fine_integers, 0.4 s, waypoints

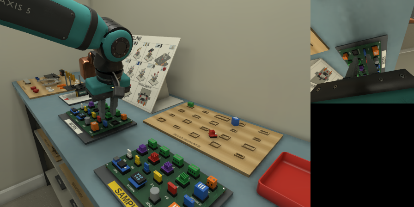R 579 14 67, 12 30 -95, -96 28 -3, 25. Camera 216 -405 313, 77 52 -38, 56 -83 0
57851,1427,6694,-17209,22747,2418,2454

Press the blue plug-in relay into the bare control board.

68229,-12209,8233,-13592,23017,2103,2454
